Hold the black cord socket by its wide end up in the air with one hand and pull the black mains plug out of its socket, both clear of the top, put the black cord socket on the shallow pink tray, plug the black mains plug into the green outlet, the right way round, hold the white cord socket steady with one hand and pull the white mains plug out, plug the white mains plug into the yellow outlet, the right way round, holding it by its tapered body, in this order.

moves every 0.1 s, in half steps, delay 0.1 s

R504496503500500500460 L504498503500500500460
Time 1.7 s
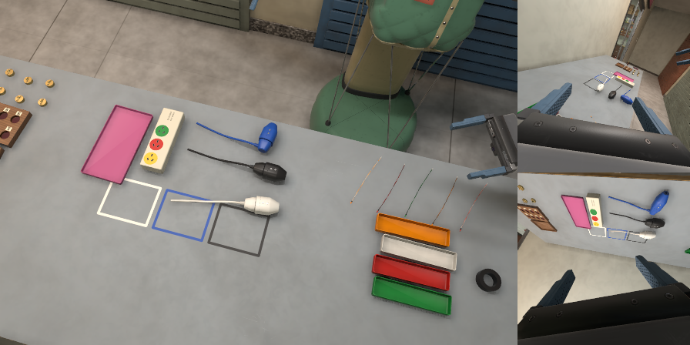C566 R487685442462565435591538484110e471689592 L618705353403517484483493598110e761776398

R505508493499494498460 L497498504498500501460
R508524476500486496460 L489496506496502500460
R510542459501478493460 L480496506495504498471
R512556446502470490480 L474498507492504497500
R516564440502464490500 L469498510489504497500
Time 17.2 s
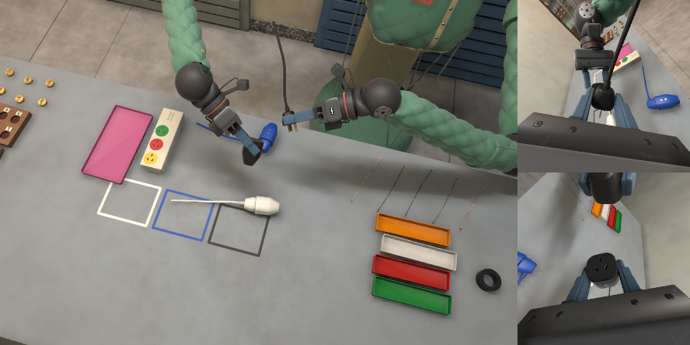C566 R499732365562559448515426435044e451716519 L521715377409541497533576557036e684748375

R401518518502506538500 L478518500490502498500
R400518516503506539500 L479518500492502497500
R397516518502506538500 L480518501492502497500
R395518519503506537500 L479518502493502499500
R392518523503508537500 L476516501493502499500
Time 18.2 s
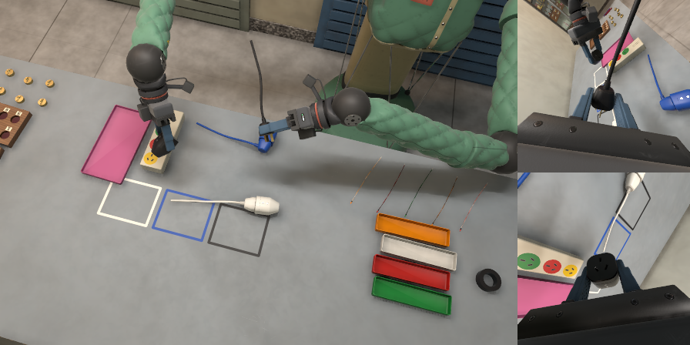C566 R442744375507585449551453428044e451714529 L507726376410543494536582544036e675748377

R396524530507502535500 L476514501494502501500e468512512
R400528533508502537500 L478516500495502503500
R400530533509500538500 L478514500495502503500
R408532531510498536500 L480512501
R417538530510496536500 L483510502496500502500
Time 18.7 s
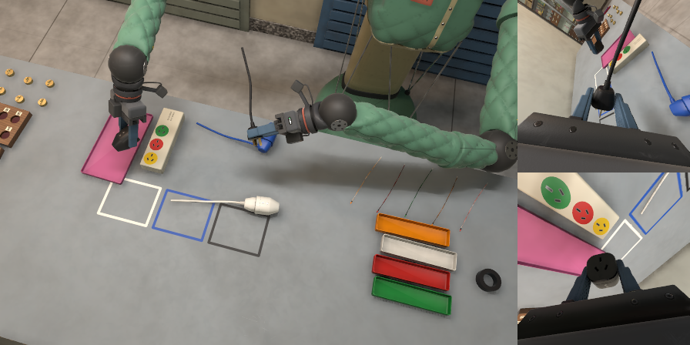C566 R414752382479587455563477425044e451714532 L500731375409541494536584540036e670750379

R433544526511494535500 L485510501496502502500
R450554522510492531500 L488508499496502502500
R468566512510492527500 L489506501
R487566505504496516500e498510483 L493504504498500501500
R498560501e496508480 L493502504
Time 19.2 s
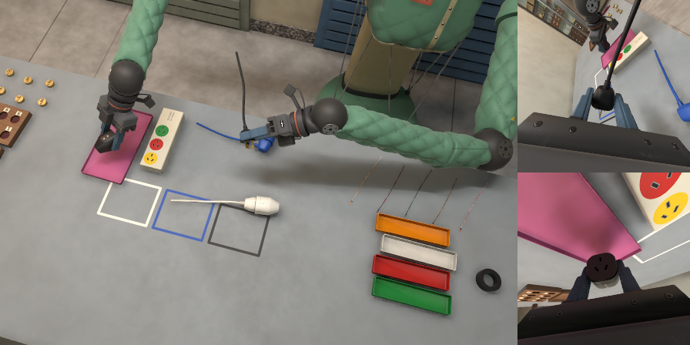C566 R401768386460582460570499428044e451715533 L496734375409540494535586537036e667751380

R503544501 L496500502499500503500
R505526502 L496500502
R504512503 L500498500498500501500
hold
L504496503
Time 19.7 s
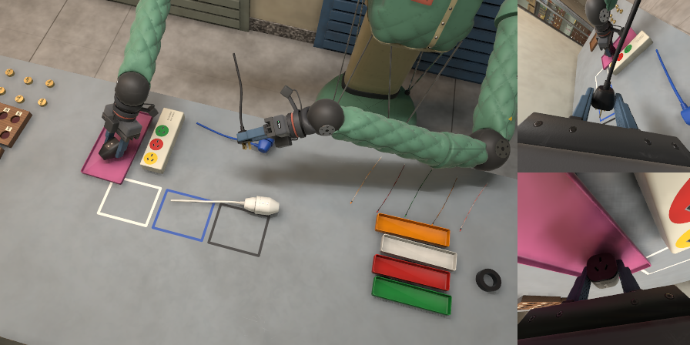C566 R401776386460582459570499428044e451716533 L495735375408539493534586537036e666752381

R503498501
R503498501500500500518
hold
hold
hold
hold
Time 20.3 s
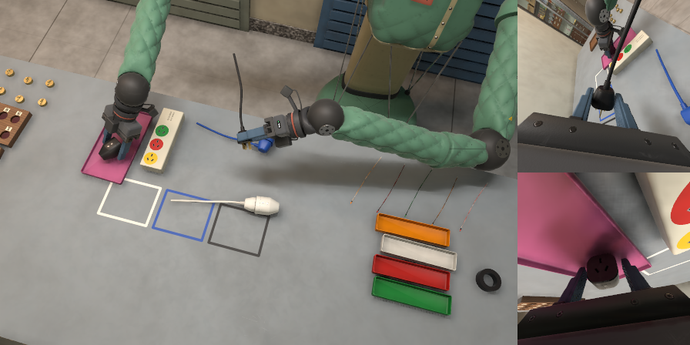C566 R401776386460582459570499428062e451716532 L495735375408539493535586537036e666752381

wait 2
R513474511
R526450523500498500494
R541430530496492497500
R553422531495484494500
R562422524493476490500
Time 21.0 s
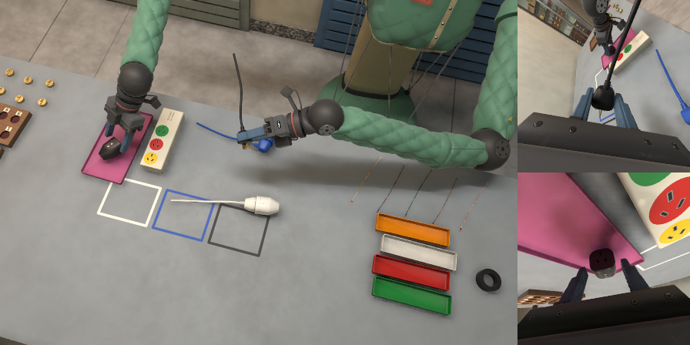C566 R407766391462582457572497431056e452712542 L495735375408539493535586537036e666752381

R574430515492470489500
R582434509491470487500
R589432505492470489500
R596432502492472489500 L503496501
R598434501493474490500e499502507
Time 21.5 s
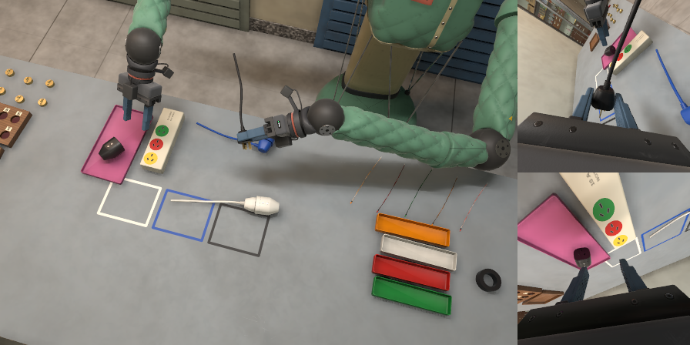C566 R425750394481581445585486450056e454709551 L495735375408539493535586537036e666752381

R598438498494476489500e498508496
R598442493495476491500
R602444492495476491500
R604446491497476490500
R603448489497478490500
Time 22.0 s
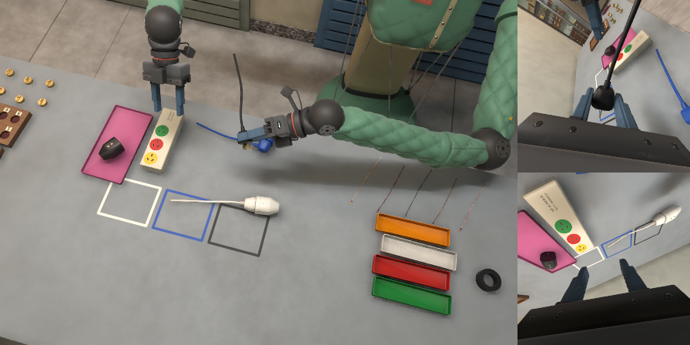C566 R450734394500579439593477471056e454709553 L495735375408539493535586537036e666752381

R605450485497476490500 L502496504
R605456481499476489500
R605466476499476489500
R600480470501474488500
R590494469501474488500
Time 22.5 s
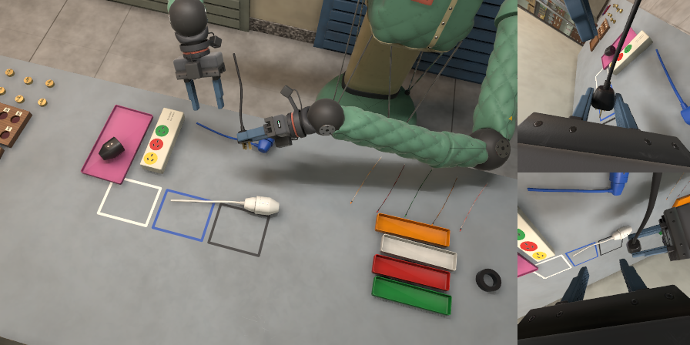C566 R478723389520577439594468491056e453710545 L495735375408539493535586537036e666752381

R567504474502478490500
R543508482501484493500
R519504492
hold
hold
